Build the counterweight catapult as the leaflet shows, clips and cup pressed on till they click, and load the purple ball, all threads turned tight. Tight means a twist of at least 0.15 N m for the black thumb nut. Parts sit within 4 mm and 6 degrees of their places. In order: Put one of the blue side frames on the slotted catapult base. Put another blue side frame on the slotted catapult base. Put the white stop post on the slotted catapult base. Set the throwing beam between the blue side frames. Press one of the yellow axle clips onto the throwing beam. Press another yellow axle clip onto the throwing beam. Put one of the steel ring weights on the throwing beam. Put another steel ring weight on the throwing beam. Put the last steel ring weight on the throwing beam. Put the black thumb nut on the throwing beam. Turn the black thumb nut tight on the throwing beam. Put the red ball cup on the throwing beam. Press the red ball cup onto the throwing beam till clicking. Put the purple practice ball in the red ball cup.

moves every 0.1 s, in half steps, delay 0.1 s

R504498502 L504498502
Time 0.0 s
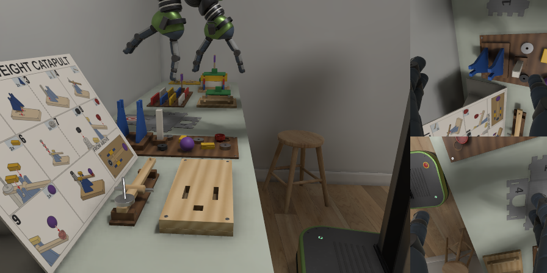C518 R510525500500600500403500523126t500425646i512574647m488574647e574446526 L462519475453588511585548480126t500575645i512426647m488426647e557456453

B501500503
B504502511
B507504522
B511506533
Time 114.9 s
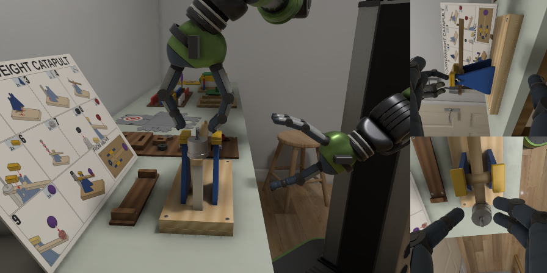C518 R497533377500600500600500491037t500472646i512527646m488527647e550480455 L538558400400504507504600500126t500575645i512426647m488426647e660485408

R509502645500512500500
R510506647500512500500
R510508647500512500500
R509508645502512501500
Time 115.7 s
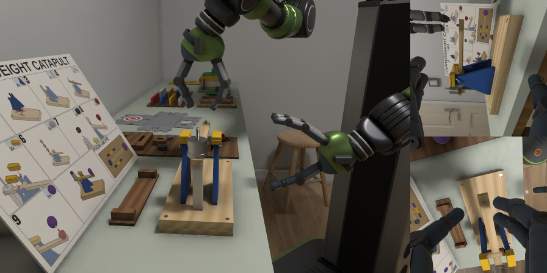C518 R498535423500600500598500478037t500472646i512527646m488527647e565490489 L538558400400504507504600500126t500575645i512426647m488426647e660485408

R469532635500512500500
R455540628502512501500
R443548621502514501500
R435552618502514501500
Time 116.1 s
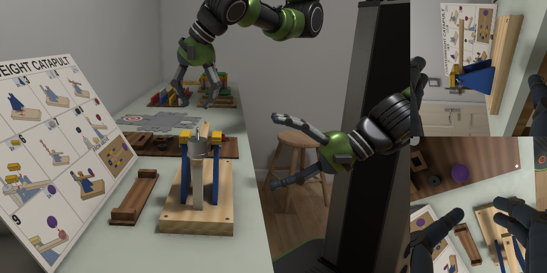C518 R492541443500600500596500472037t500472646i512527646m488527647e572489497 L538558400400504506504600500126t500575645i512426647m488426647e660485408

R432556617502514501500
R428556615502514501500
R429556613502514501500
R430556610499512502500
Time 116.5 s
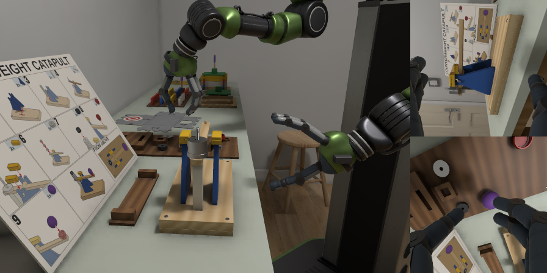C518 R481550461501600500593499464037t500472646i512527646m488527647e573489495 L538558400400504506504600500126t500575645i512426647m488426647e660485408

R441562594499510502500
R454566574501508503500
R472562545
R486552522
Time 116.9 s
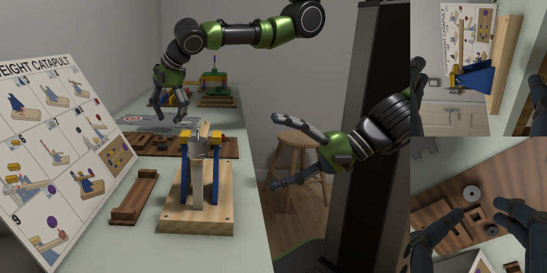C518 R472560474500600500592500460037t500472646i512527646m488527647e569490493 L538558400400504506504600500126t500575645i512426647m488426647e660485408

R496534509
hold
hold
hold
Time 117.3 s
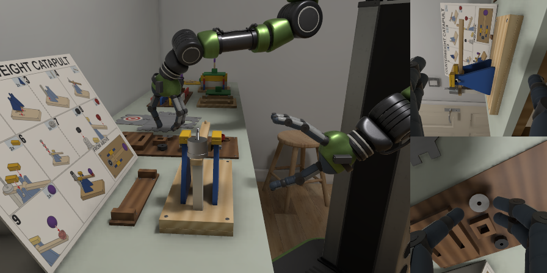C518 R472564475500600500591500460037t500472646i512527646m488527647e568490493 L538558400400504506504600500126t500575645i512426647m488426647e660485408

hold
hold
hold
R503498499
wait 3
R500518500498500499500
R498536499
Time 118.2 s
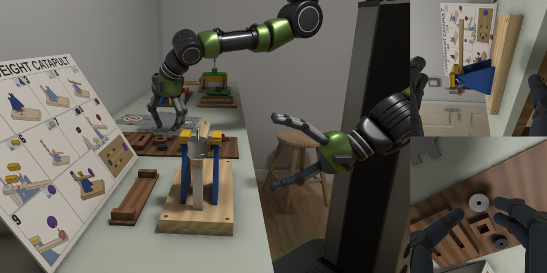C518 R472565475500600500591500460037t500472646i512527646m488527647e568490493 L538558400400504506504600500126t500575645i512426647m488426647e660485408

R498546499
R501544498
R503530499
hold
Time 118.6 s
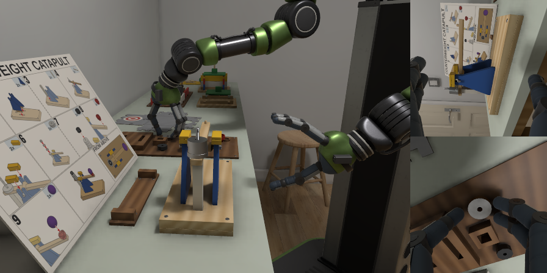C518 R471571474500600500591500460037t500472646i512527646m488527647e566490492 L538558400400504506504600500126t500575645i512426647m488426647e660485408

hold
Rt500504500i500496500m500496500
R502502501t500505500m500495500
Rt500505500i500495500m500495500
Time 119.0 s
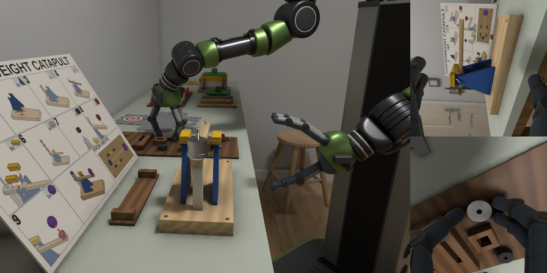C518 R471572474500600500591500460032t500475646i512524646m488524647e566490492 L538558400400504506504600500126t500575645i512426647m488426647e660485408

Rt500505500i500495500m500495500
Rt500505500m500495500
Rt500505500i500495500m500495500
Rt500501500i500501500m500495500
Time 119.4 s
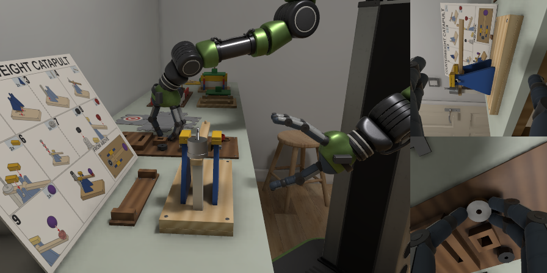C518 R471572474499600500591500460025t500478646i512520647m488519647e566490492 L538558400400504506504600500126t500575645i512426647m488426647e660485408

Rt500501500i500499500m500499500
Rt500506498i500496499m500498499
Rt500510497i500493498m500495498
Rt500513495i500491497m500492497
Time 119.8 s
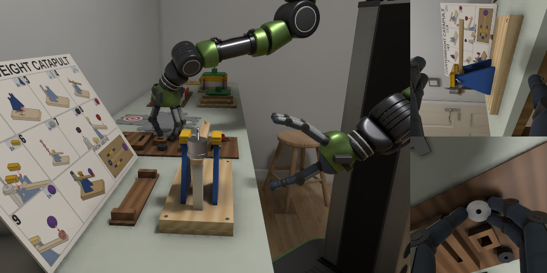C518 R471572474500600500591500460023t500479645i512520647m488517647e566490492 L538558400400504506504600500126t500575645i512426647m488426647e660485408

Rt500511496
hold
hold
R504480502
R502456501
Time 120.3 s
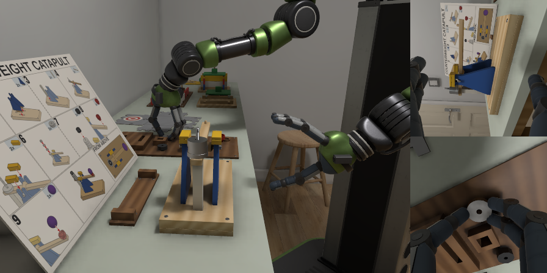C518 R471572474500600500591500460022t500480645i512520646m488517646e566490492 L538558400400504506504600500126t500575645i512426647m488426647e660485408

R502420494t500508498i500492498m500494498
R504396484500498500500t500507498i500493498m500495498
R512390455500494500500t500508498i500492498m500494498
R519396423500490500500t500509497m500493498
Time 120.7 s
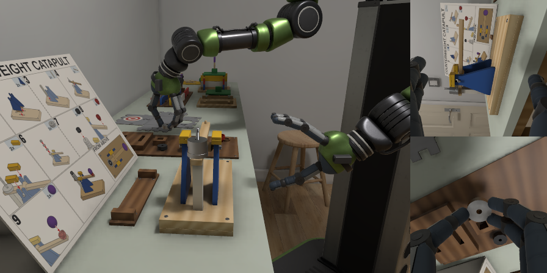C518 R472558472500600500592500460022t500479645i512520646m488517646e569490493 L538558400400504506504600500126t500575645i512426647m488426647e660485408

R527410394500486500500t500510496i500491497
R529420380501484498500t500510497
R531424374499482497500m500492497
R530426372499484497500i500490497
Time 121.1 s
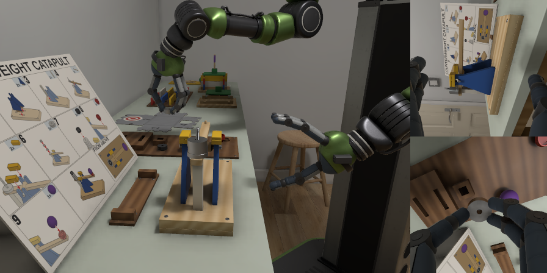C518 R476545455500600500595500468022t500480645i512520647m488517646e567490492 L538558400400504506504600500126t500575645i512426647m488426647e660485408

R531428370498484499500
R532432368498484499500
R532438366498484499500
R534448362498484499500
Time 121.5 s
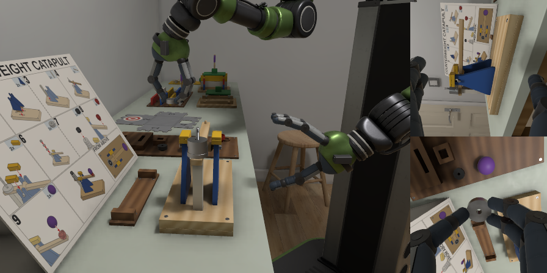C518 R481534434500600500597500476022t500479645i512520646m488517646e562489487 L538558400400504506504600500126t500575645i512426647m488426647e660485408

R535460361498486499500
R534472358498488499500
R534478356500490500500
R535482354500490500500t500509497i500492497m500494498
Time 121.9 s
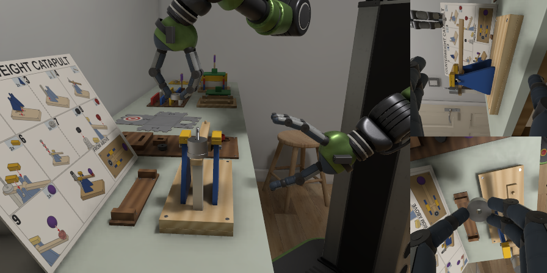C518 R486529412500600500599500483022t500479645i512520646m488517646e555488477 L538558400400504506504600500126t500575645i512426647m488426647e660485408

R535484354500490500500t500510497i500491497m500493498
R535484354498490499500t500509497i500492497m500494498
R533484355498492499500t500507498i500493498m500495499
R534484358498492499500t500509497i500492497m500494498
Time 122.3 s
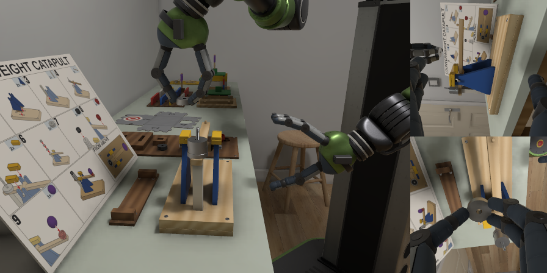C518 R492527389500600500599500488022t500479645i512520646m488517646e550483462 L538558400400504506504600500126t500575645i512426647m488426647e660485408

R531488370498492499500t500510497i500491497m500493498
R528496386498492499500m500492497
R520510422
R513522453
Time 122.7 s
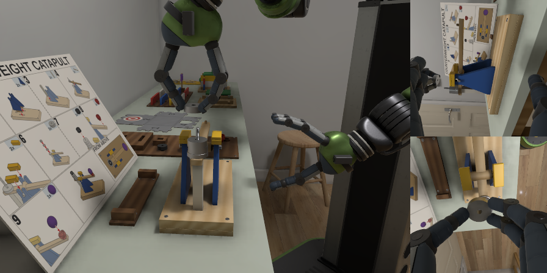C518 R496526370501600500600499492022t500479645i512520646m488517646e548476448 L538558400400504506504600500126t500575645i512426647m488426647e660485408

R505520483
R502512494t500508497m500494498
Rt500507498i500493498m500495498
hold
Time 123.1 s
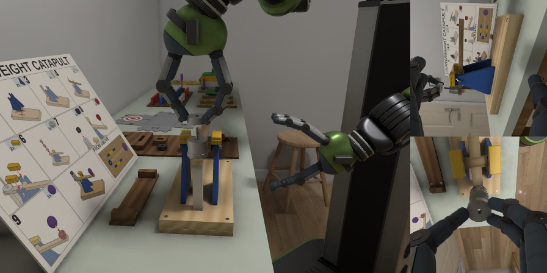C518 R497529367501600500600499493022t500479645i512520646m488517646e548475446 L538558400400504506504600500126t500575645i512426647m488426647e660485408

hold
Rm500495499
hold
R500498504
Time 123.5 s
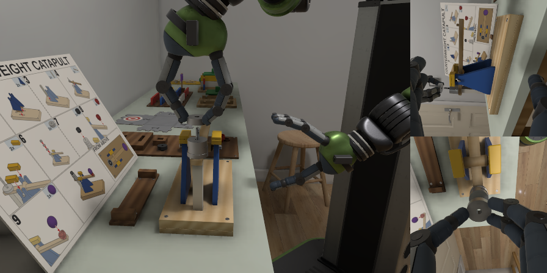C518 R497529367501600499600499493022t500479645i512520646m488517646e548475446 L538558400400504506504600500126t500575645i512426647m488426647e660485408

R500498506
hold
hold
hold
